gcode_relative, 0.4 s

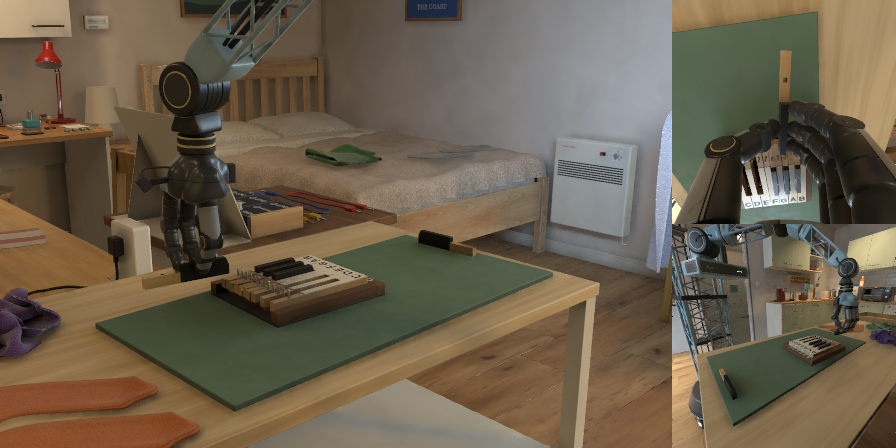R 898 203 107, 6 -3 -100, 87 -49 6, 6, tips 0 -16 175, 30 13 178, 0 14 178, -30 14 178. Camera 144 1132 473, 46 -85 -26, -88 -47 0

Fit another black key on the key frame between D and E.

G91 G1 X-72.1 Y-70.6 Z-1.3 A-0.3 B-0.4 C3.8 S0.0
